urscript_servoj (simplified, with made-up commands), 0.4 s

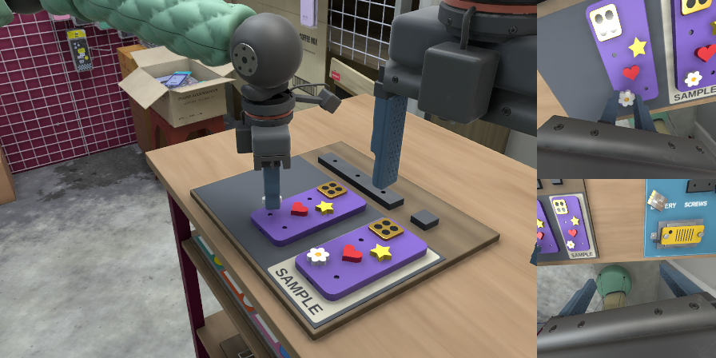R joints -17 134 26 119 128 -73 40, 614 -334 245, 0 0 -100, 0 -100 0, 110. L joints 104 27 -101 107 100 -82 41, 703 -26 63, 0 0 -100, -61 -79 0, 25. Torso joints 540. Camera 352 -451 426, 54 66 -52, 76 -65 -3
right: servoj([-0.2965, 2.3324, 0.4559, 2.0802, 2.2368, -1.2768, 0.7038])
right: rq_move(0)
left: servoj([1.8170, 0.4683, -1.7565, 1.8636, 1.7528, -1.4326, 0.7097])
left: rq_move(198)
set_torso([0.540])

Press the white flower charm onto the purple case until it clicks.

right: servoj([-0.2959, 2.3324, 0.4557, 2.0810, 2.2364, -1.2768, 0.7042])
left: servoj([1.8134, 0.4688, -1.7569, 1.8715, 1.7529, -1.4338, 0.7094])
left: rq_move(255)
